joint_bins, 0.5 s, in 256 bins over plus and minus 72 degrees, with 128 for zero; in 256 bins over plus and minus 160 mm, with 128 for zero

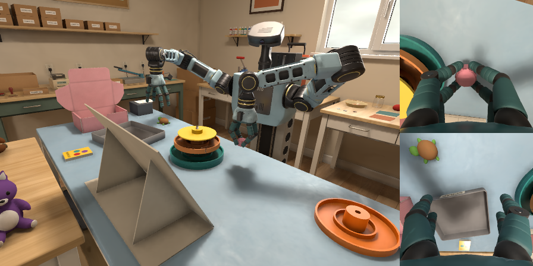R joints 138 52 -126 91 -63 95 120, 482 -310 171, 0 0 -100, 0 100 0, 112, tips 19 -66 131, 19 66 131, -19 66 131, -19 -66 131. L joints 141 40 -132 111 -57 75 152, 428 174 103, 0 0 -100, -16 99 0, 8, tips 19 11 130, 19 -13 131, -19 -14 131, -19 13 131. Torso joints 539. Base. Camera 1081 628 438, -64 -67 -37, -73 68 2

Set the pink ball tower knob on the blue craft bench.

128 128 128 128 128 128 128 255 128 128 128 128 128 128 128 128 128 128 128 128 106 143 137 136 104 128 131 0 128 128 128 128 128 128 128 128 128 128 128 128 128 128 128 128
